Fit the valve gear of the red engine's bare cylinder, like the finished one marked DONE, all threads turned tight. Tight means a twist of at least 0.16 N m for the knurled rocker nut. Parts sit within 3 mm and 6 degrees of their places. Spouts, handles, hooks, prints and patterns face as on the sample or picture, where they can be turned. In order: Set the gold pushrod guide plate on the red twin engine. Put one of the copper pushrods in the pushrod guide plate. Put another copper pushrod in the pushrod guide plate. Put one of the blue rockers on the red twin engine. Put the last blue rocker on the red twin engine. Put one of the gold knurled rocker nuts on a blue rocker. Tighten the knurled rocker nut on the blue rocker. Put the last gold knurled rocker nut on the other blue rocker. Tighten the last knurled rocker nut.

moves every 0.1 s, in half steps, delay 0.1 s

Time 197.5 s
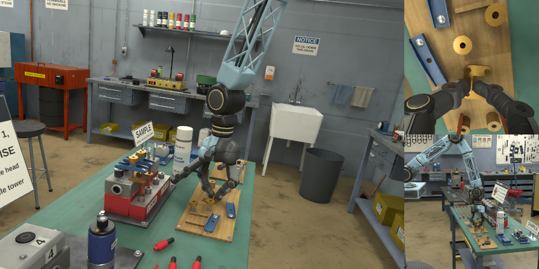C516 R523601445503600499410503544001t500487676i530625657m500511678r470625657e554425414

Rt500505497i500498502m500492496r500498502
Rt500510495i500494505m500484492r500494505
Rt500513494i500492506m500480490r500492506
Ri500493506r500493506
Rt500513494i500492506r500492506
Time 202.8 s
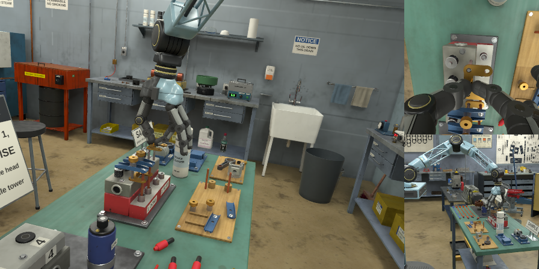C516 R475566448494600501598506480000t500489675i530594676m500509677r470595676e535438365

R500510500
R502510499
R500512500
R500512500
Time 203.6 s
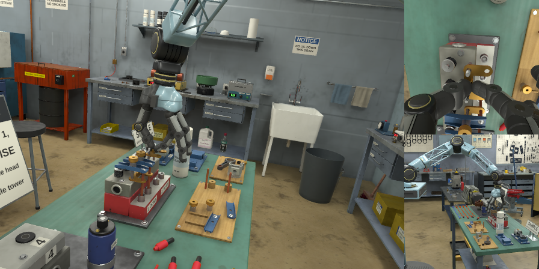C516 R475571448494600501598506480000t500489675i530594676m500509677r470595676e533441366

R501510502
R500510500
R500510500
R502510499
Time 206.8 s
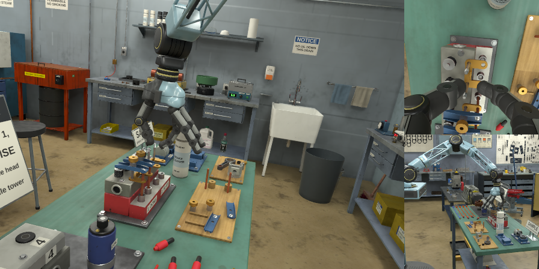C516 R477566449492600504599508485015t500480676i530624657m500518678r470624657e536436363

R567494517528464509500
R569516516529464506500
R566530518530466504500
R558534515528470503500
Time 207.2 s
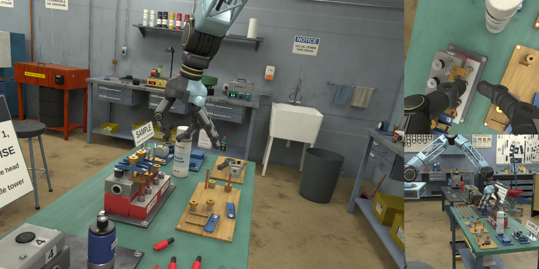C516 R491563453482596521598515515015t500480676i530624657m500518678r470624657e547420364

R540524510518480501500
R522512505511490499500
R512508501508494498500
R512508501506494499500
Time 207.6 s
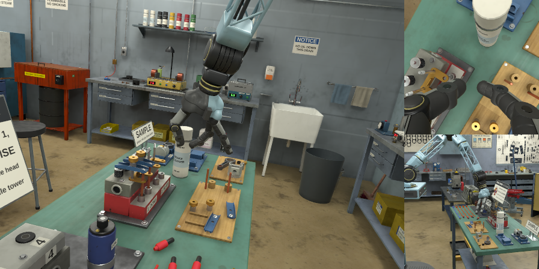C516 R498568455477593530594513530015t500480676i530624657m500518678r470624657e552415371

R513508505505494502500e513488527
R514508507505496502500e513488529
R514508502506496499500e516488534
R516514501505494497500e523484555
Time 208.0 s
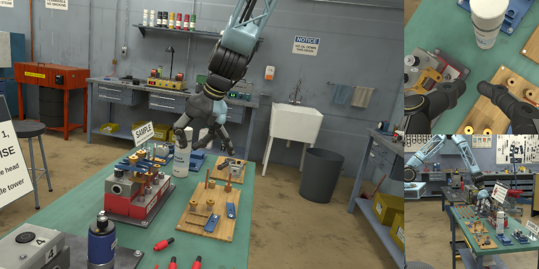C516 R501569456476591533593512534015t500480676i530624657m500518678r470624657e554413375

R515514504504494500500
R511508506504494500500
R513502505506494499500
R513506500506494499500e537486575
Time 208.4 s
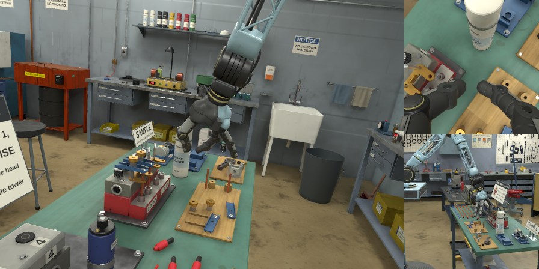C516 R504572457475590536591510539015t500480676i530624657m500518678r470624657e561408392

R514506502504494500500e538490577
R514506507505492502500
R522512505513488500500
R533522509519484498500
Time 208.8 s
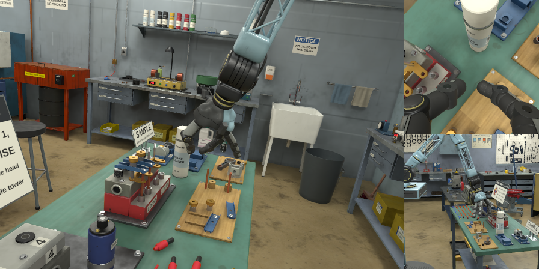C516 R507573457473588539590508544015t500480676i530624657m500518678r470624657e567407404

R541528512521480497500
R540530510520480500500
R537532509520482500500
R527530505513488499500
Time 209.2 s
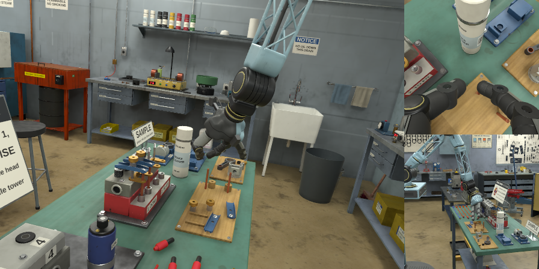C516 R514578460468582548583500556015t500480676i530624657m500518678r470624657e570410416

R512526501506494499500
R504514500
R503506501502500499500
hold
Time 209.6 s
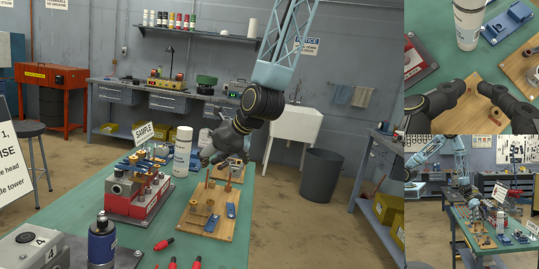C516 R517583461466579551579496561015t500480676i530624657m500518678r470624657e568415421

hold
R499508498
R499516498e487514500
R498524496
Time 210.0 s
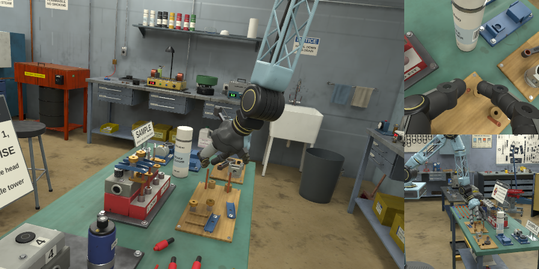C516 R517584461466579551579495561015t500480676i530624657m500518678r470624657e566417421

R500528496
R502524499
R500518500
R500510500
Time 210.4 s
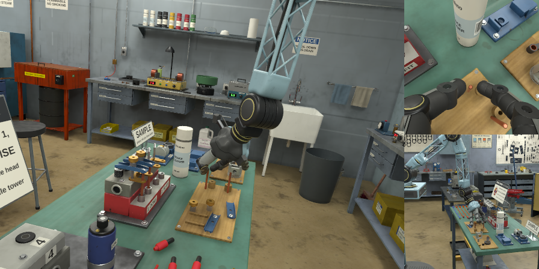C516 R517589460466579551579495560015t500480676i530624657m500518678r470624657e563421423

hold
hold
Rt500502500m500499500
Rt500506500m500495500
hold
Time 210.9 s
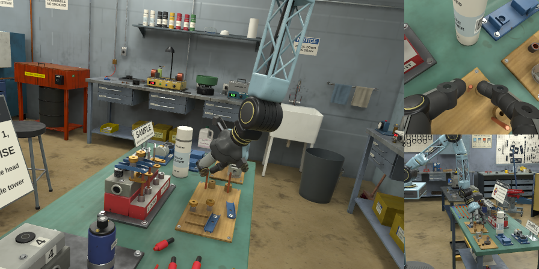C516 R517590460466579551579495561015t500480676i530624657m500518678r470624657e563422424

Rt500506500m500495500
Rt500506500m500495500
Rt500506500m500495500
Rt500504498i500499501m500493497r500499501
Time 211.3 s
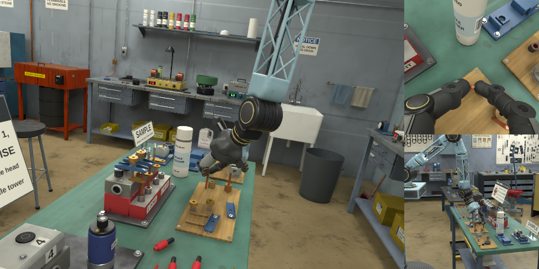C516 R517590460466579551579495561004t500486676i530624657m500513678r470624657e563422424

Rt500508496i500495504m500485493r500494505
Rt500512493i500492507m500479489r500493506
Ri500493506r500492506
Rt500513494i500492506m500480491r500492506
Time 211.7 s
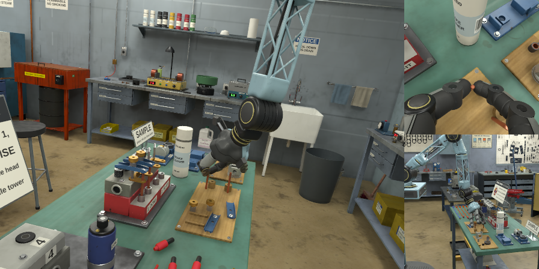C516 R517590460466579551579495561001t500488676i530619662m500512678r470619662e563422424

Ri500491506r500492506
Ri500493505r500492505
R500498500i500492505r500492505
R500488500i500492505r500492505
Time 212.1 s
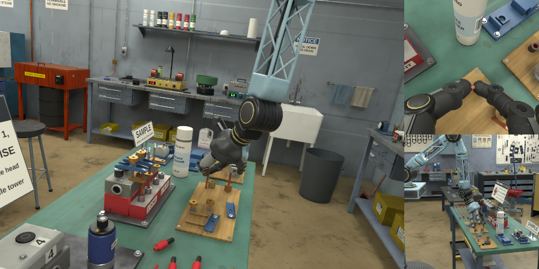C516 R517590460466579551579495561001t500488675i530610668m500512678r470610668e563422424

R499476498i500495503r500492505
R491458495500496500500i500496502r500492504
R481446491499490498500r500493503
R464446484498480496500i500497501r500495502
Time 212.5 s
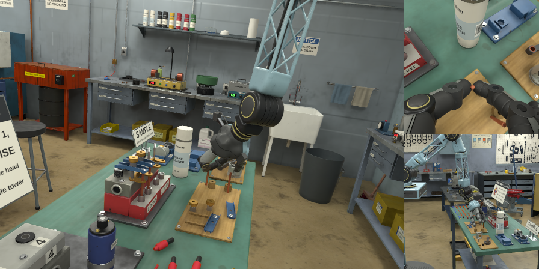C516 R517585460465579551579495561001t500488675i530603673m500512678r470600674e566417421

R448454473496470495500i500497502r500497502
R434458467496460495500i500496502r500498501
R426456464497456497500
R422454461498454501500i500499500
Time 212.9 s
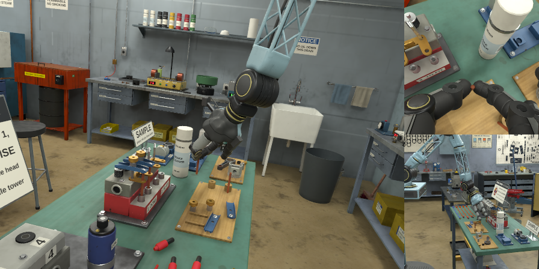C516 R506575454458581541564494576001t500488675i530599675m500512678r470595676e571409416

R421456462499454503500i500499500
R429460467500458504500
R438464471500462504500i500497501
R449474475500470504500
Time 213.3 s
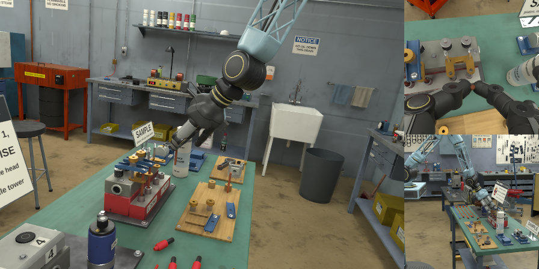C516 R490566446447581526537495593001t500488675i530596676m500512678r470595676e577406418

R460486481500476504500
R474500488500484504500
R487508495500492504500
R494508496
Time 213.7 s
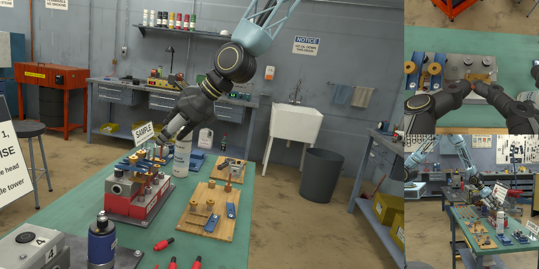C516 R481563441441579516519495598001t500488675i530594676m500512678r470595676e580408425

hold
hold
hold
R500504500
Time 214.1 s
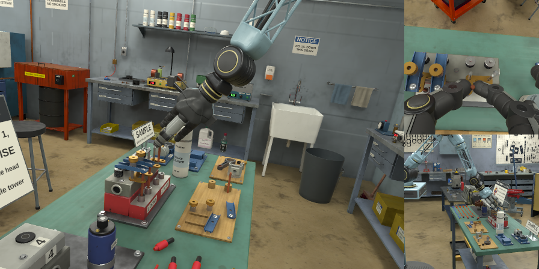C516 R480563441440579516519495598001t500488675i530594676m500512678r470595676e580408426

R499506498503498501500
R497508499504498500500
R497510497506500499500
R499512498
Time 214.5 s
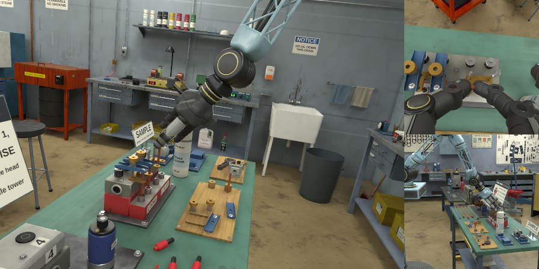C516 R480565441440578517518493598001t500488675i530594676m500512678r470595676e577409424

R499512498
R501512502
R500512500
R500512500
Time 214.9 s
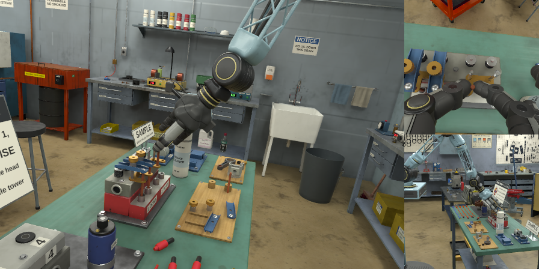C516 R480567440440578518518492598001t500488675i530594676m500512678r470595676e575411425

R500510500
R501510502
R500510500m500479490
R502512499
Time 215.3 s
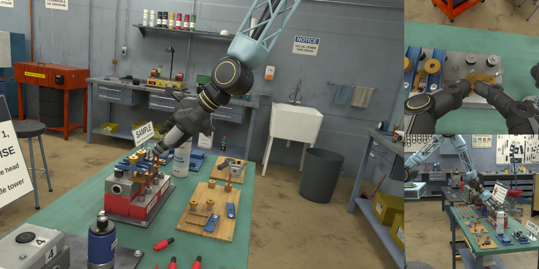C516 R480570440440578518518492598001t500488675i530594676m500512678r470595676e574413426

R502512499
R500512500
R500510500
R500510500
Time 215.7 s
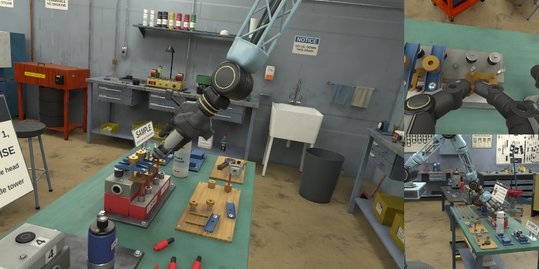C516 R480572440440578518518492598001t500488675i530594676m500512678r470595676e573415427

R500510500
R500512500
R500512500
R500512500
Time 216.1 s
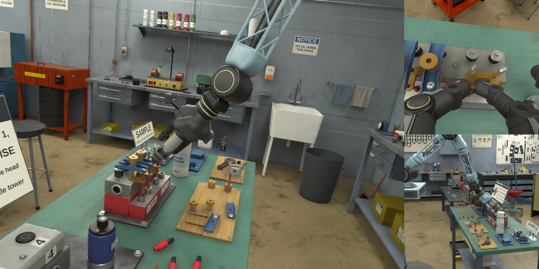C516 R480575440440578518518492598001t500488675i530594676m500512678r470595676e572416428

R501510502
R501510502
R500510500
R500508500t500506498m500489496
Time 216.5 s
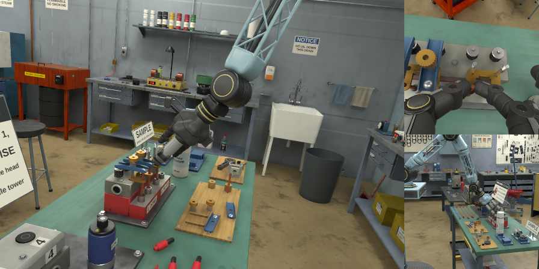C516 R480577441440578518518492598001t500488675i530594676m500512678r470595676e570418429

Rt500499500m500499500
R502500499m500501500
hold
Rt500500499m500501499
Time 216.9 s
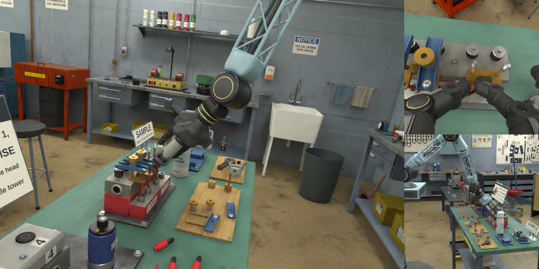C516 R480578441440578518518492598004t500486676i530594676m500513678r470595676e570419430

Rt500499500
Rt500496500m500503500
Rt500495500m500504500
Rt500496500i500506497m500502500r500506497
Ri500516491r500516491
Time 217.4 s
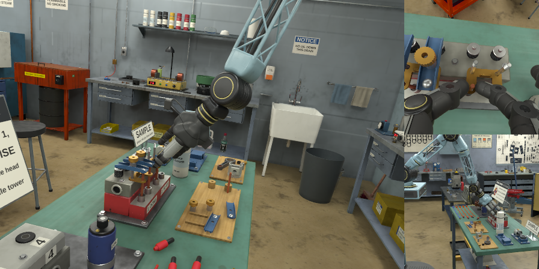C516 R480578440440578518518492598010t500483676i530594676m500516678r470595676e570419430

Ri500517491r500517491
Ri500516490r500516490
Ri500514490r500514490
Ri500512491r500511491
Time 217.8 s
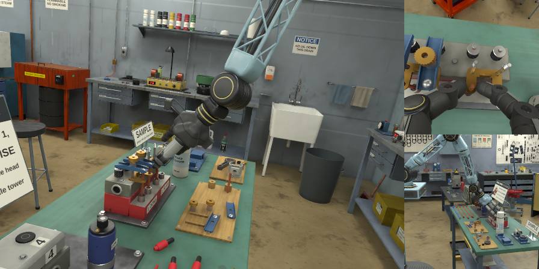C516 R480578440440578518518492598013t500481676i530614666m500517678r470614665e570419429

Rr500508494
Ri500504497
Rr500502498
Rt500499500m500501500
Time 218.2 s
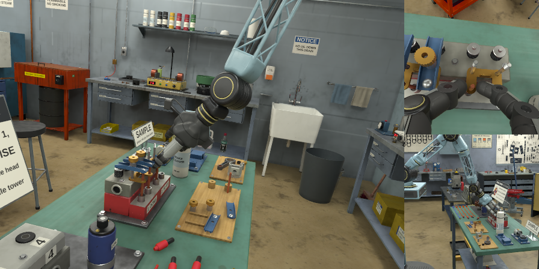C516 R480578440440578518518492598013t500481676i530624658m500517678r470624657e570419429

R500490500i500501499
R500478500t500499500
R515464504500504500500i500502498
R533456509500510500500
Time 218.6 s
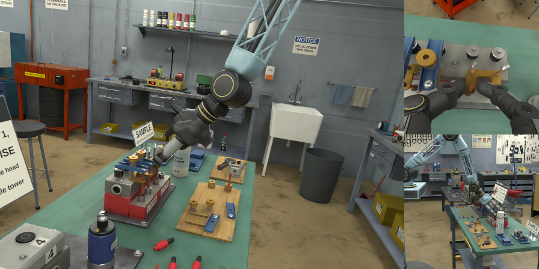C516 R480576440440578518518492598014t500480676i530623659m500518678r470624657e571417429

R559474517500518500500
R582500524500524500500
R598516530501526502500e514490502
R602520530502528504500i500503497e513496509
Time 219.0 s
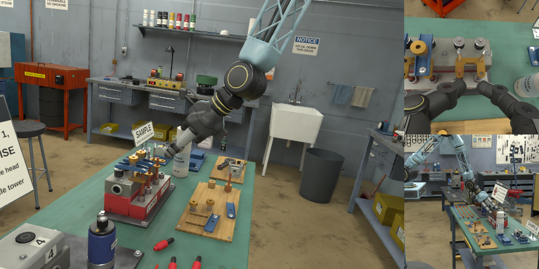C516 R492571444443578525530492595015t500480676i530623659m500518678r470624657e577410426

R604520529502530504500
R602522530502530504500
R600520531502528504500
R599520529503526505500
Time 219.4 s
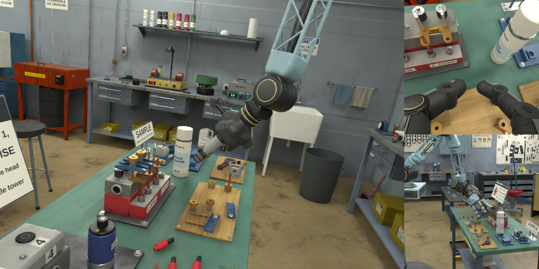C516 R513575451447576537549492587015t500480676i530622659m500518678r470624657e580410429

R586518524503524505500
R569518521503520505500
R543520513502512504500
R523524507501506502500
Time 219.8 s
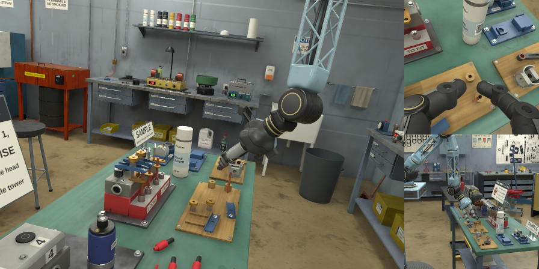C516 R532579457451573547564494577015t500480676i530622659m500518678r470624657e583414437

R509516505
hold
hold
hold
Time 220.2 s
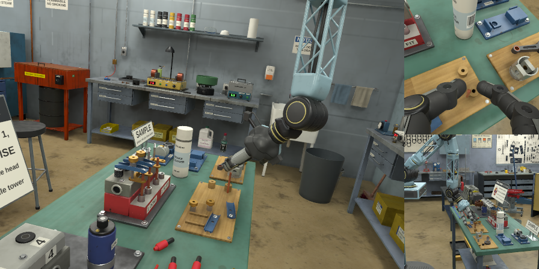C516 R535582458451573548566494575015t500480676i530622659m500518678r470625657e582418440

R499510498
R501518497
R499528498497500499500
R499532498
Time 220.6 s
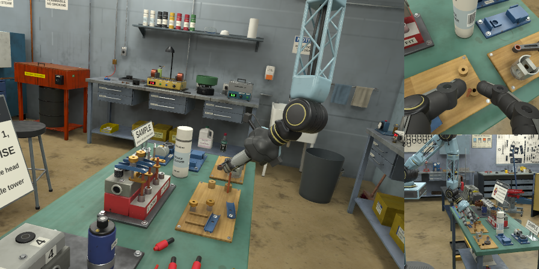C516 R535584458451573548566494575015t500480676i530622659m500518678r470625657e580421442

R501528497
R502518499
R500508500
hold
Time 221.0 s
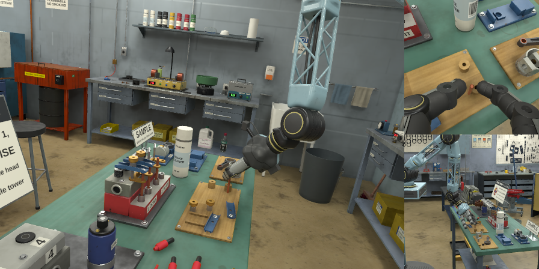C516 R535590457452574547566495575015t500480676i530622659m500518678r470625657e578425445

hold
Rt500501500i500502498m500499500
Rt500505500m500496500
hold
Rt500505500m500496500
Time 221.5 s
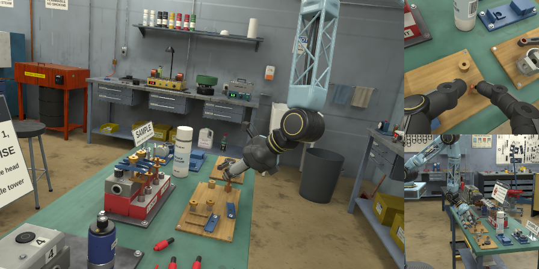C516 R535590457452574547566495575012t500481676i530622660m500517678r470625657e578425445

Rt500505500m500496500
Rt500505500m500496500
Rt500501500m500499500
Rt500504498i500502498m500492497r500498502
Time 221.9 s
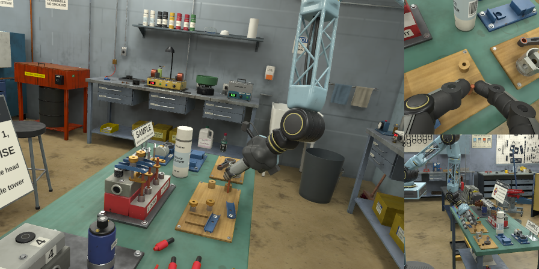C516 R535590457452574547566495575004t500486676i530621660m500513678r470625657e578425445

Rt500509496i500498502m500484493r500494505
Rt500512494i500494505m500480490r500493506
Ri500492506r500492506
Rt500513494i500492506m500481491r500492506
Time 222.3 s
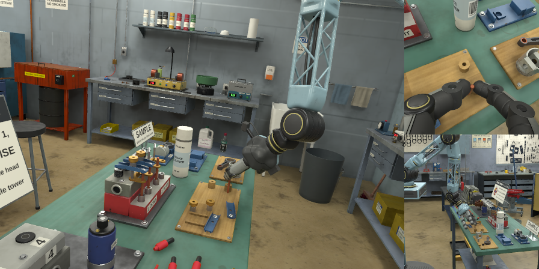C516 R535590457452574547566495575001t500487675i530619662m500511678r470620661e578425445

Ri500494504r500492506
Ri500493504r500492505
Ri500494504r500492505
R500498500i500493504r500492505
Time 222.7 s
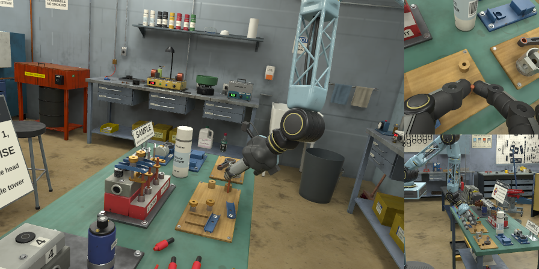C516 R535590457452574547566495575001t500487675i530609669m500511677r470610668e578425445

R500490500i500494504r500492505
R500476500i500496502r500492504
R496456500i500497501r500493503
R488440499500498500500
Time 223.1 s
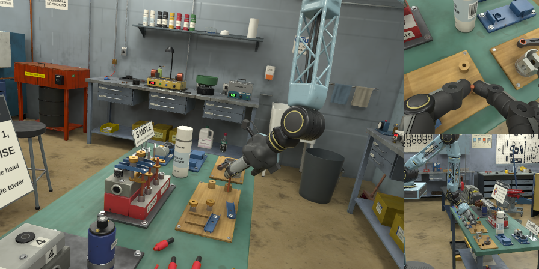C516 R535587457452574547566495575001t500487675i530602674m500511677r470600674e579423443

R474432497500494500500i500497501r500497502
R458434495499488498500i500496502r500498501
R435444493499482498500
R417454492497480499500i500496501
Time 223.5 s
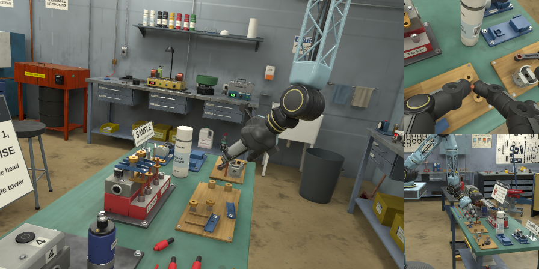C516 R528573457449574544561495579001t500487675i530597675m500511677r470595676e587407432

R408462492497476499500
R404466492499474498500
R404468492500474500500
R404468492499474503500
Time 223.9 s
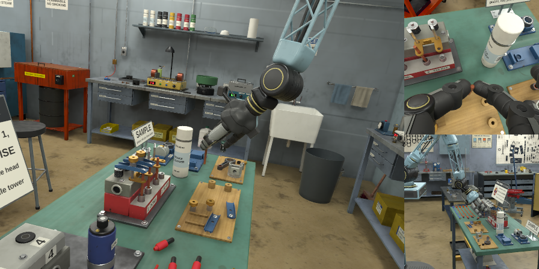C516 R511566454444575536549495587001t500487675i530594676m500511677r470595676e587405428

R405470491499476503500
R411474493501476502500
R423494491501480502500
R443512496500484504500
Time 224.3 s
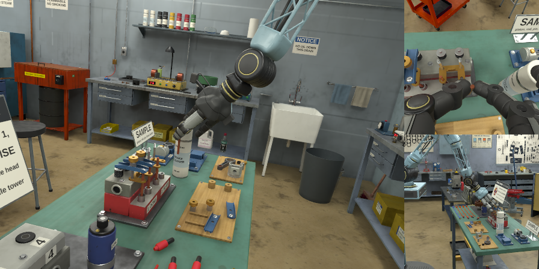C516 R490560452438574525532495595001t500487675i530594676m500511677r470595676e586405428

R468522497
R489524501501496502500
R499516498
hold
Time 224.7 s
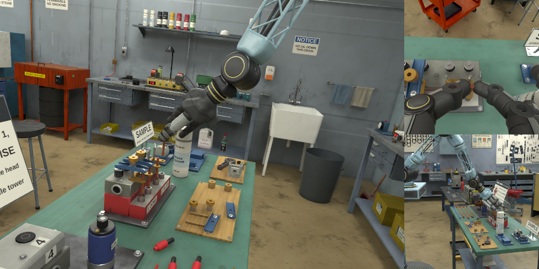C516 R482564451435574521525495597001t500487675i530594676m500511677r470595676e582411433

hold
hold
hold
R501504502
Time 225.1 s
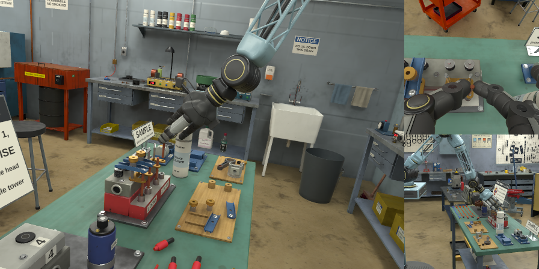C516 R482564451435573521525495597001t500487675i530594676m500511677r470595676e583411433

R502506504502500499500
R501510502
R502510499503500501500
R503510501
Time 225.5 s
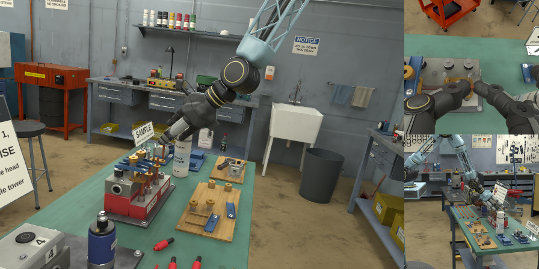C516 R482566451435573521525493597001t500487675i530594676m500511677r470595676e581413433

R501510502
R500512500
R499512498
R500510500
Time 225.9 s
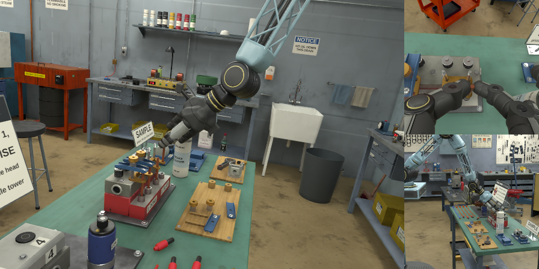C516 R482568452435573522525493597001t500487675i530594676m500511677r470595676e580414434

R500510500
R502510499
R500510500
R500510500
